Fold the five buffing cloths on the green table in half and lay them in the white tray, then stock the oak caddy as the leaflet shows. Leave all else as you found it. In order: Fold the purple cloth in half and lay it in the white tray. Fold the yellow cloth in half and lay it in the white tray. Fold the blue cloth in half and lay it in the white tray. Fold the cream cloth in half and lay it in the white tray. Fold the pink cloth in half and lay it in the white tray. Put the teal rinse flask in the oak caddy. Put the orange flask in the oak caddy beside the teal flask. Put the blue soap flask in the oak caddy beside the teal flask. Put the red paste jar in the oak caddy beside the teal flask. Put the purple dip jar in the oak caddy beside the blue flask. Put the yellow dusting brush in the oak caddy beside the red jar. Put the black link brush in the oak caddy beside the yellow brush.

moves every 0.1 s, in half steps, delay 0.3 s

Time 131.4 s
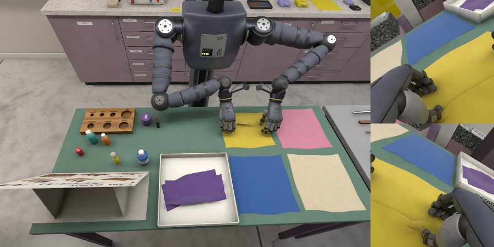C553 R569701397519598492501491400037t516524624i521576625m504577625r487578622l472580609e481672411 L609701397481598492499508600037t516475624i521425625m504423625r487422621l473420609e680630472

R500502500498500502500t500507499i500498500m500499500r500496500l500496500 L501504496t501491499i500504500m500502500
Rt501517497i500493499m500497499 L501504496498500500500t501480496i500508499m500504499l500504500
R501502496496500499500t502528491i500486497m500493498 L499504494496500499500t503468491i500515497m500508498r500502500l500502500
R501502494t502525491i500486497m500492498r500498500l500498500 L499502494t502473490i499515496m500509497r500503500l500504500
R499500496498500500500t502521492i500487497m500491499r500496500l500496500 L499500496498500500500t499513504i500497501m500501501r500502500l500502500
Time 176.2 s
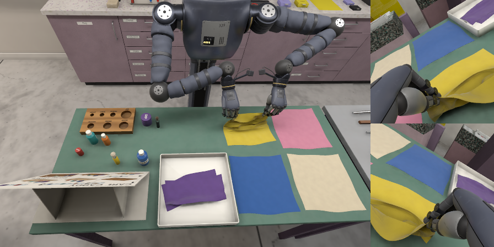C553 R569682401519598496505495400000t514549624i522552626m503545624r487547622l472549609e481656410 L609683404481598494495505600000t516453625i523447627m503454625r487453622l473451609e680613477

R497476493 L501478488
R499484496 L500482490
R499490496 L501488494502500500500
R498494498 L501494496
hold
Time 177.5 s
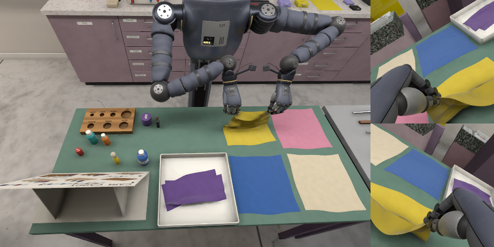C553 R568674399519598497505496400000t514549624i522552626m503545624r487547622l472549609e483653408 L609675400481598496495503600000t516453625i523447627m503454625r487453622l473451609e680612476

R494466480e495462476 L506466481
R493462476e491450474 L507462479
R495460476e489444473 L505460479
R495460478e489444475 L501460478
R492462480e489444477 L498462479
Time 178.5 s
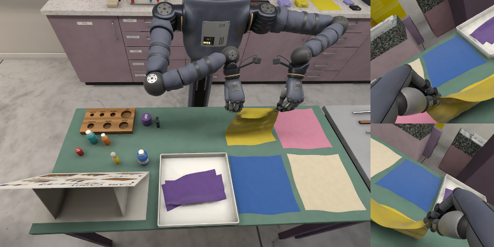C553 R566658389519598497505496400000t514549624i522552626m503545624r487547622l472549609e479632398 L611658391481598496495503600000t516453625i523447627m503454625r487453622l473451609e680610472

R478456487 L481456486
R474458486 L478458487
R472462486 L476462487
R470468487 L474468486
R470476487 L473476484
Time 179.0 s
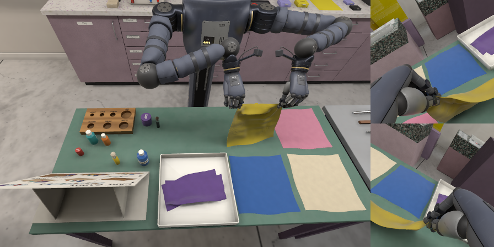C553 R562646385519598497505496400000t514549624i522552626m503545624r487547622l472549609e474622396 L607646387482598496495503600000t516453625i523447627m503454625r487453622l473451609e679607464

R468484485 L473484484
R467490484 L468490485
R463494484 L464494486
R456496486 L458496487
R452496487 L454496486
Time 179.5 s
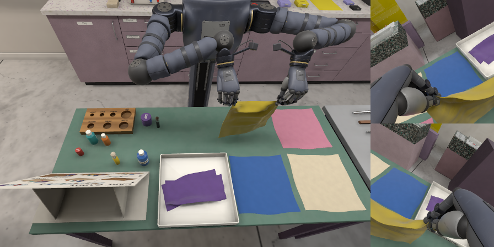C553 R555639381519598497505496400000t514549624i522552626m503545624r487547622l472549609e467618397 L601639383482598496495503600000t516453625i523447627m503454625r487453622l473451609e675605454

R448496487 L450496487
R443496488e446496523 L445496488
R439496489e441494528 L439496489
R435496490 L435496490
R430498491 L430496491e453486443
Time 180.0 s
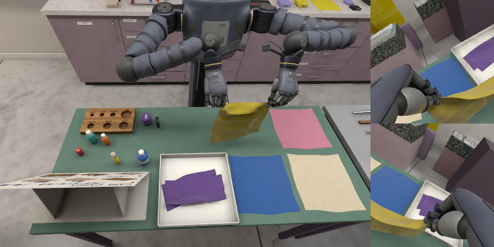C553 R541637377519598497505496400000t514549624i522552626m503545624r487547622l472549609e455619401 L589637379482598496495503600000t516453625i523447627m503454625r487453622l473451609e669604441

R426498490 L428498490
R424498490 L424498492
R422498491 L420498491
R418498492 L416498492
R416498492 L416498492
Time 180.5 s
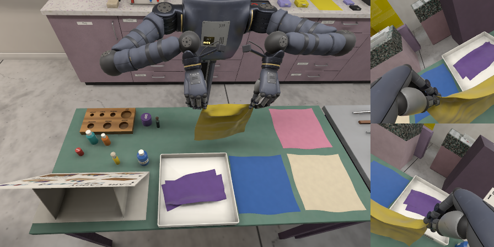C553 R523636374519598497505496400000t514549624i522552626m503545624r487547622l472549609e437619411 L571636376482598496495503600000t516453625i523447627m503454625r487453622l473451609e656602424

R422498493 L422498493e431486460
R434498494 L434500494
R454500496 L454498496
R474500496500502500500 L474500498
R490500498 L490500500
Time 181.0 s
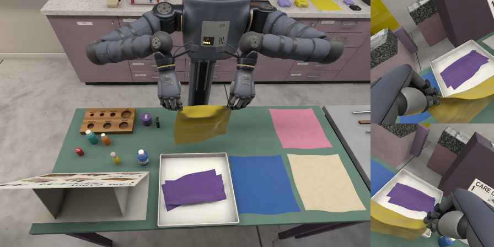C553 R501636371519598497505496400000t514549624i522552626m503545624r487547622l472549609e421618427 L548636373482598496495503600000t516453625i523447627m503454625r487453622l473451609e636600410

hold
hold
hold
hold
hold
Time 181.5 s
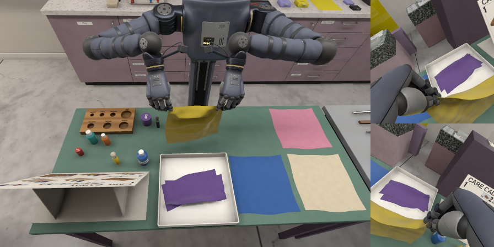C553 R494636370519598497504496400000t514549624i522552626m503545624r487547622l472549609e416618433 L541636373482598496495503600000t516453625i523447627m503454625r487453622l473451609e629599407

hold
hold
hold
hold
hold
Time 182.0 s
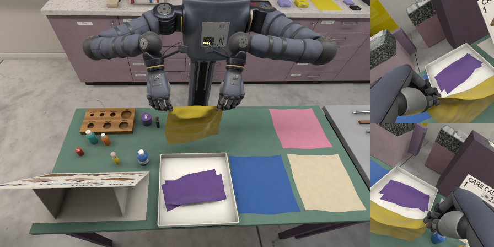C553 R494636370519598497504496400000t514549624i522552626m503545624r487547622l472549609e416618433 L541636373482598496495503600000t516453625i523447627m503454625r487453622l473451609e629599407

hold
hold
hold
R500500498500498500500 L503500497500502500500
R499502494500496502500 L504502493500504498500
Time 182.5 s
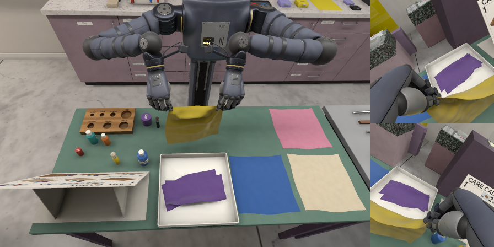C553 R494636370519598497504496400000t514549624i522552626m503545624r487547622l472549609e417618433 L541636373482598496495503600000t516453625i523447627m503454625r487453622l473451609e630599407

R499504485499492504500 L507504485498508498500
R498504479501490504500 L509504479499510496500
R498506473501488506500 L512506474499512494500
R498506471499488506500 L510506472499512494500
R499506469499490506500 L511506470499510496500
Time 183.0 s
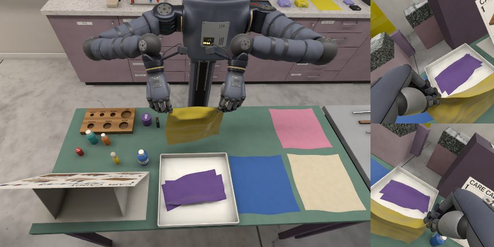C553 R494636368517598498509496400000t514549624i522552626m503545624r487547622l472549609e417618432 L542637370483598496500504600000t516453625i523447627m503454625r487453622l473451609e631600407

R499506469499492504500 L509506469499508496500
R499504469497494503500 L509506469501506496500
R499506469499496504500 L507504469501506496500
R497504467499496504500 L505502468498504498500
R497504467 L503504466498502498500e493498496
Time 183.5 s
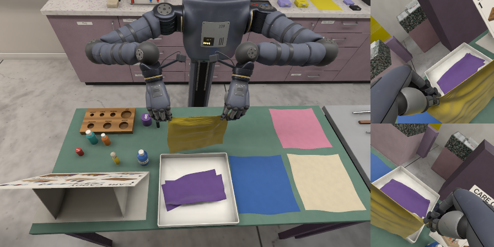C553 R493638360513599499519497402000t514549624i522552626m503545624r487547622l472549609e420619428 L545638362488599497510504599000t516453624i523447627m503454625r487453622l473451609e632601408

R499504467499498504500 L503504466498502498500e491494496
R499504467499498504500 L503504466498504498500
R499504465 L503504466
R499502465500498502500 L503504466500502498500
R499504465499498504500 L503506468501502496500
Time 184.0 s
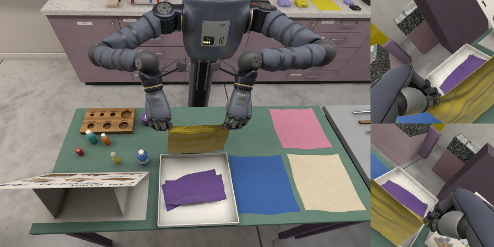C553 R493640351510600499522497403000t514550624i522552626m503545624r487547622l472549609e424619424 L546639353490599498513504599000t516453624i523446627m503454625r487453622l473451609e630601407

R499504467 L503506468
R499506469498498502500 L503506468498500498500
R499506469 L503506468498502498500
R498508471498500502500 L502508470
R498510471498498502500 L502510472498502500500
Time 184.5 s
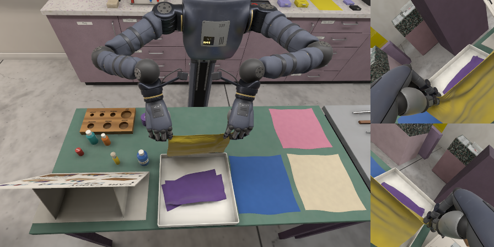C553 R494641341508600499524497403000t514550623i522552626m503545624r487547622l472549609e428620419 L546641344492600498516503599000t516453624i523446627m503454625r487453622l473451609e627602406

R498514471498498502500 L504512472496502499500
R500518473496500501500 L504516472
R499520475496500501500 L504520474496502499500
R498520473496498501500 L504520474496502499500
R498522473 L504522474496500499500
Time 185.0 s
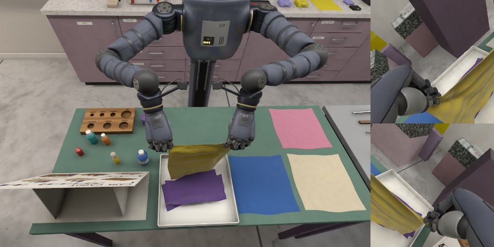C553 R494644333508600498527496404000t514550623i522552626m503545624r487547622l472549609e432621415 L546644336493600497518504598000t516453624i523446627m503454625r487453622l473451609e623604404

R497522475496500501500 L504524474496500499500e490504498
R497524475496500501500 L503524476496502499500e493506496
R497524475 L503522476496502499500
R497522475496500499500 L503522476496500499500
R497522477 L504520474496500499500
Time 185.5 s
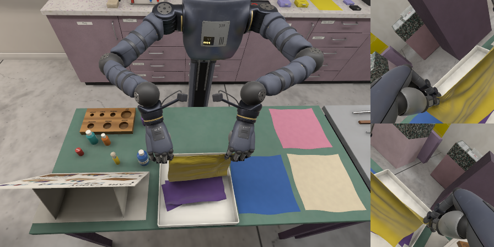C553 R495650326508600494528492404000t514550623i522552626m503545624r487547622l472549609e436624413 L547650328493600494519507598000t516453624i523446627m503454625r487453622l473451609e621607403

R499522477496500501500 L503522476
R499522475 L503524476496500499500
R497524475498500502500 L505524477
R499524477498500502500 L505522477496500499500
R497524477496500501500 L503524476
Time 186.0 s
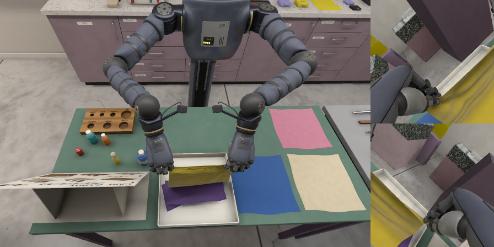C553 R495656319508599492529490405000t514550623i522552626m503545624r487547622l472549609e439627411 L547656322493599492520510597000t516453624i523446627m503454625r487453622l473451609e617610403

R497524477 L503524478498502500500
R496524479498500500500 L503524478496502499500
R496524479496500499500 L503524478
R498522481e512502492 L504522480
R498518483498500502500 L503518484498500500500
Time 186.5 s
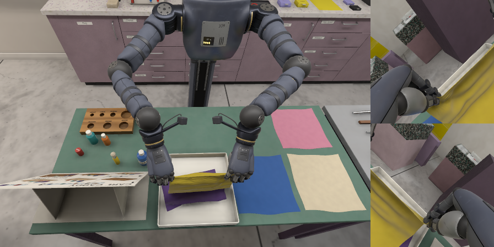C553 R495662313508599490530488405000t514550623i522552626m503545624r487547622l472549609e444629409 L547662315494599489522512597000t516453624i523446627m503454625r487453622l473451609e613614402

R496512489 L503514488
R497508493 L504510493498498500500
hold
hold
hold
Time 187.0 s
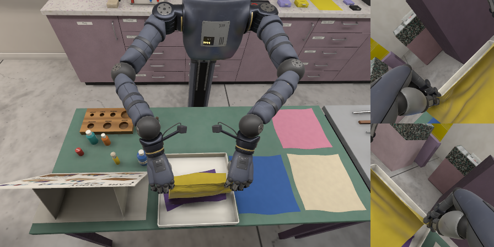C553 R496667308508599488530487406000t514550623i522552626m503545624r487547622l472549609e447630408 L547667310494599488522514597000t516453624i523446627m503454625r487453622l473451609e609617402

R496502499 L502502500
R498506498 L500506498500502500500
R500512498500500500500 L501512496
R503516497502498500500 L501516496502502498500
R502520498 L500518500
R502520502502498502500 L500520502502502498500
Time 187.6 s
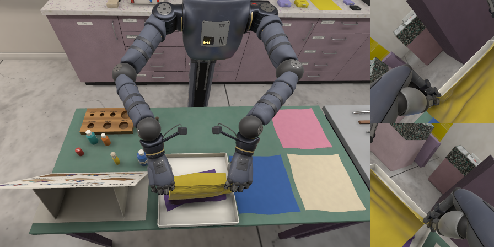C553 R496669308508599488530486406000t514550623i522552626m503545624r487547622l472549609e448631407 L547669310493599487522514597000t516453624i523447627m503454625r487453622l473451609e608618402

R500518508503498503500 L500520508502502498500
R499516512502498502500 L499516514502502498500
R500516516502498502500 L500514520502502498500
R500514520502498502500 L499514524502504498500e518500502
R499514522502498500500 L499516524e518498502
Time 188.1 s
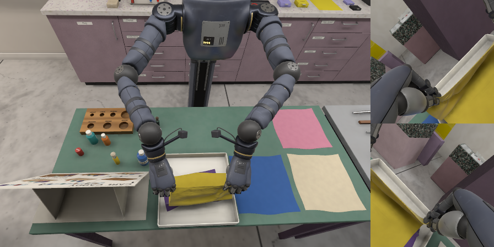C553 R496674308507599491532489406000t514550623i522552626m503545624r487547622l472549609e449632407 L547674311495599490524511596000t516453624i523446627m503454625r487453622l473451609e606621402

R499516522502498500500 L499514524502502498500
R500514520502498502500 L501516525502502498500
R500516520502498502500 L499516522502502498500
R498516518502498502500 L500516520502502498500
R498516518502496502500 L500516518500504498500
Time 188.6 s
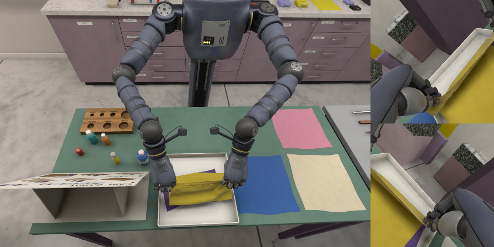C553 R496678314505600492534491407000t514550623i522552626m503545624r487547622l472549609e446635410 L547678317496600492526509596000t516453624i523446627m503454625r487453622l473451609e611621402

R500518518t507535479 L500518518501504496500
R498518518502498502500 L500518518
R499518516503498503500 L500518518502502498500
R499518516 L500518518502502498500
R500518516502498500500 L500518516502502498500
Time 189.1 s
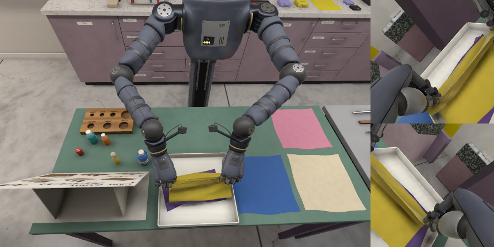C553 R496683319504600493537492407000t514550623i522552626m503545624r487547622l472549609e443637412 L547683323498600493529508595000t516453624i523446627m503454625r487453622l473451609e614623403

R500518518 L500518518
R498518518502500502500 L500518518502500498500
R499518516 L499518516
R499518516 L499518516
R499518516502500500500 L500518516
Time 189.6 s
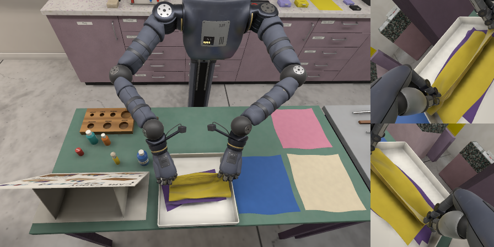C553 R496688324502600495538494408000t514550623i522552626m503545624r487547622l472549609e441639415 L547688328498600495530506595000t516453624i523446627m503454625r487453622l473451609e616626404

R499516514 L501518515502500500500
R499516512 L501516513
R500512508 L502510509
R499506506 L501506506
hold
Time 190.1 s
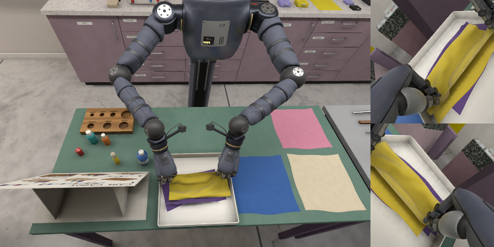C553 R496693328502600496538496408000t514550623i522552626m503545624r487547622l472549609e439641417 L546693332498600496530504595000t516453624i523446627m503454625r487453622l473451609e617629405

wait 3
Li496524489
R500500502t506528485i497479491m502493496r500501500l500501500 L502500502500502498500t503469483i496522490m502507495r500499500l500499500
R499498504t503506496i498494497m501504499r500508500l499506500 L501500504t501491494i498508496m501496498r500492500l500495500
R499498504t502496500i499497498m500504500r500504500l500504500 Lt499502499i499505498m500496500r500496500l499495500
R499500504t501485501i499507499m499511501r500510500l500510500 L501498504t497515500i498495499m498488500r500490500l499490500
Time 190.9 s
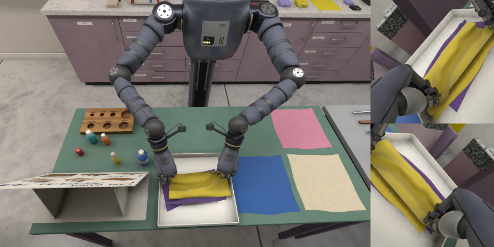C553 R496694329502600496538496408000t514550623i522552626m503545625r487547622l472549609e439642418 L546694333499600496530504595000t516453624i522446627m504454625r487453622l473451609e618630406

R499500504t502489501i500506500m500506501r500502500l501503500 Lt497511501i498500498m498492501r500497500l500495500
R501500504t501479501i499511497m500512502r500508499l500508500 L499500504t497518500i498490498m499484500r501492499l500490500
Rt500492500i499503498m500504500r500502500l500503500 Lt499506500i500497499m500495500r500496500l500496500
R501500504t500490500i499508499m500511500r500509500l500509500 L499500504t500510500i500490500m501490500r500488500l501492500
Rt500492500i500509501m500513500r500510500l500510500e497492497 L499498504t501507500i500492500m501493500r500490500l501491500
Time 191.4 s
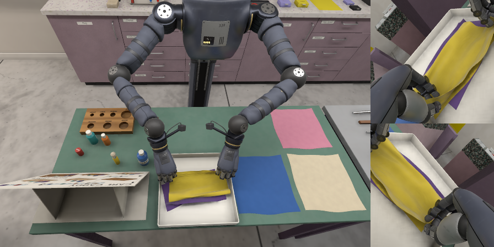C553 R495694330502600496538496408003t515538624i522558626m504554625r487556622l472557609e438642419 L547694334499600496530504595006t515464624i521443625m504443625r487444622l472442609e618629406

Ri500508501r500510500l500509500 Lr500491500l500491500
Rr500507500l501507500
hold
hold
R502502500505500503500 L498504500504500499500l500499500
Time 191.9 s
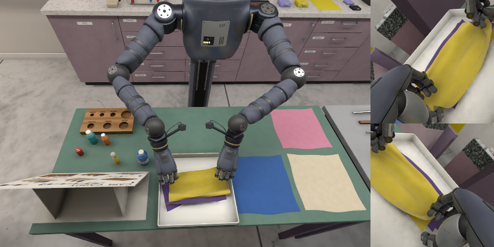C553 R495694331501600496538496408031t515524624i521570625m504570625r487569622l472570609e437641419 L546694334499600496530504595031t515476624i521430625m504430625r487431622l473429610e619629406

R504506499511500505500 L498506500511500498500e483490492
R506508499513498505500 L496508499515500495500
R504510501515500505500 L494510499515500495500
R503506505513500505500 L493506505511500496500
R502502509507500504500 L496502507507498497500
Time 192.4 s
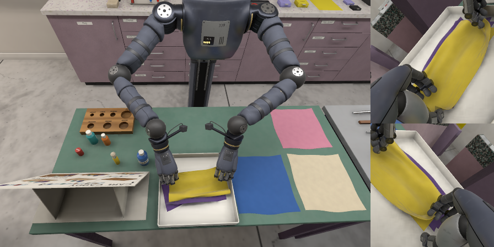C553 R496695331499600502538502408032t515523624i521570625m504570625r487571622l473573609e439640417 L546695335501600502530498595032t515477624i521430625m504430625r487430622l472427609e617629405

R503500513503500503500 L497498512505500497500
R501500515503500503500 L499498516504500499500
R498500518504500501500 L498500518504500499500
R498500520504500501500 L500502520504500499500
R498500520 L499500522
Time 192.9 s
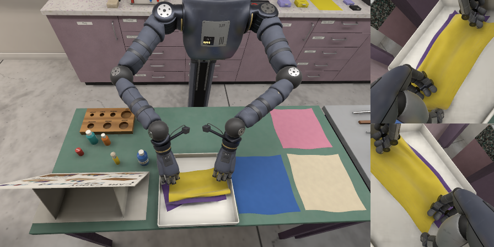C553 R497696333496599510538511408032t515523624i521570625m504570625r487571622l473573609e442639415 L545696337504599510530489595032t515477624i521430625m504430625r487430622l472427609e612628404

R498500518502500500500 L501498523
R500498518 L502498519
R500496516 L502496517
R501488515 L501490515
R501480515498502498500 L501480513500498502500
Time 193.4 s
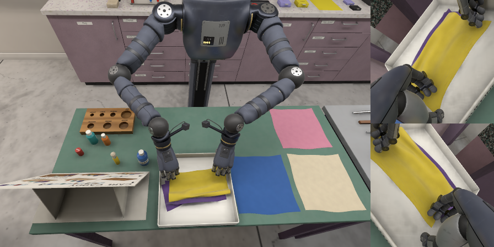C553 R496696338495599513538514409032t515523624i521570625m504570625r487571622l473573609e439639417 L545696342504599512530487595032t515477624i521430625m504430625r487430622l472427609e615628405

R501474515497502495500 L501474513497496503500
R500472516497504495500i500501500l500501500 L503472515495496505500i500499500m500499500r500499500
R506470518495504495500 L507470516495496505500e526484504
R510470519495506495500t500498500i500502500m500502500r500502500l500502500 L511470515497496505500t500502500i500497500m500498500r500497500l500498500e526482504
R514470519495506495500i500502500 L513470515495494505500
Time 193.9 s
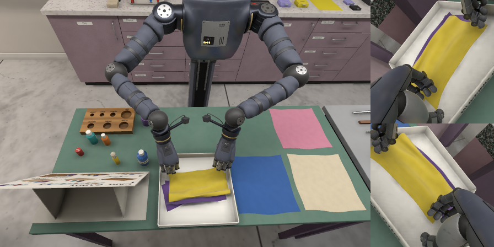C553 R496692342497599511537511408032t515523624i521570625m504571625r487571622l473573609e435639419 L545692346502599511528489595032t515477624i521430625m504430625r487430622l472427609e619627405

R516468520495508493500t500495500i500504500m500505500r500505500l500504500 L517468516495492505500t500505500i500496500m500496500r500496500l500495500
R522466523495510493500 L523466517494490507500
R524466522495510493500t500496500i500504500m500504500r500504500l500504500 L525464518494490507500t500504500i500497500m500496500r500496500l500496500
R523470517495510493500 L521470515494490507500
R516478512495508495500 L514478509495492505500
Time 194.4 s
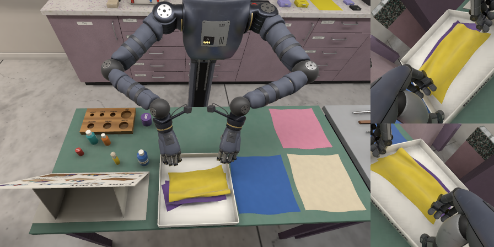C553 R500683347504600506531505405039t515520624i521574625m504574625r487575622l473576609e431637422 L548683350496600506523495597039t515480624i521426625m504426625r487425622l472423610e627623407

R509490506 L507490506
R502498502500500498500
hold
hold
L496504491497506503500t500502500i500498500m500498500r500498500l500498500
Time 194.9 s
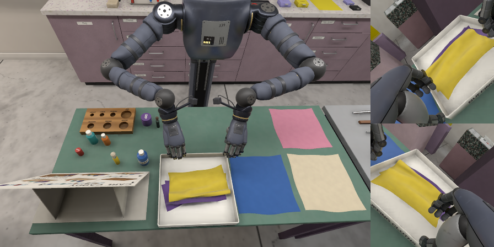C553 R505677351508600502525500403045t515517624i521577625m504577625r487577622l473579609e431637423 L552677353492600501516501599044t515483624i521424625m504423625r487422622l472421610e635622410

L492508480495512505500t500505500i500495500m500496500r500496500l500496500
L488512469492516507500t500505500i500495500m500495500r500495500l500495500
L483516464490520508500
L483520464488522508500t500505500i500496500m500496500r500496500l500496500e494508499
L485520466488520508500e492508498
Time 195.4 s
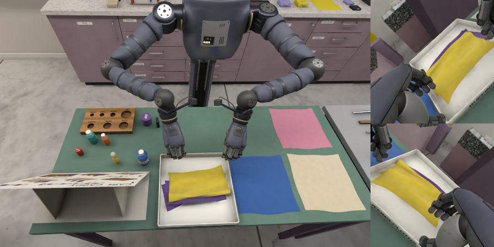C553 R504677351509600502525500403045t515517624i521577625m504577625r487577622l473579609e430637423 L551678350490599499522503597050t515486624i521420625m504420625r487420622l472418610e635623410

L486518470490520508500t500504500i500496500m500496500r500496500l500496500
L489520475492518508500t500503500
L490522479494516507500i500498500
L491524484497516505500l501500500
L492524488497516505500
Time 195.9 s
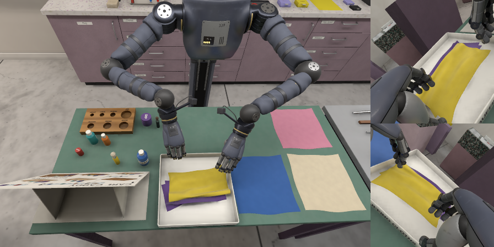C553 R504677351509600502525500403045t515517624i521577625m504577625r487577622l473579609e430637423 L546683340482598493540514590062t515492624i521415625m504415625r487414622l472411609e632625410

L494526490496514507500
L496526491496514507500
L496528491497512505500
L497524493497508503500
L498522498500506502500
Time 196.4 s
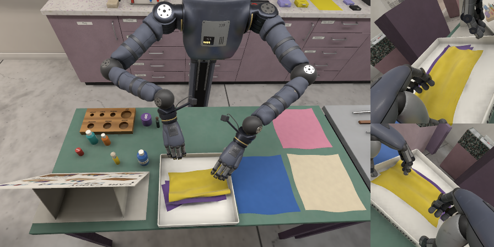C553 R504677351509600502525500403045t515517624i521577625m504577625r487577622l473579609e430637423 L544689337475597493551519584064t515493624i521414625m504414625r487413622l473411609e629628409

L500518500
L500516500
L500514500
L500512500
L500508500
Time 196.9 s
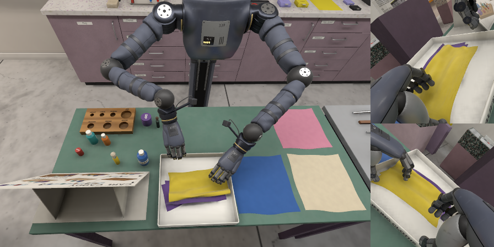C553 R504677351509600502525500403045t515517624i521577625m504577625r487577622l473579609e430637423 L543696335472596493557522579064t515493624i521414625m504414625r487413622l473411609e627631409

L500504500
hold
hold
L500504498t500500501
L501504496
L504504493
